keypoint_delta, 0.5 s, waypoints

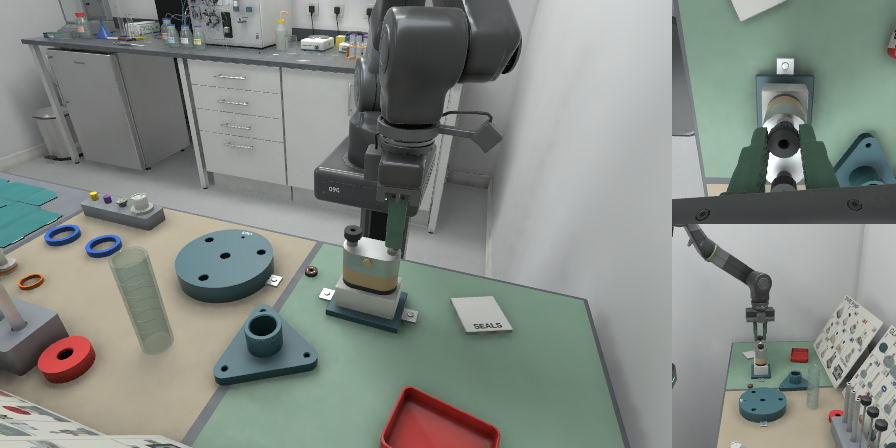R 84 283 424, 0 100 0, -23 0 -97, 24. Base. Camera 1279, 1 54 84, 100 -2 0

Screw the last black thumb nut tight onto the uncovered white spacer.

R499509499494499477505499523
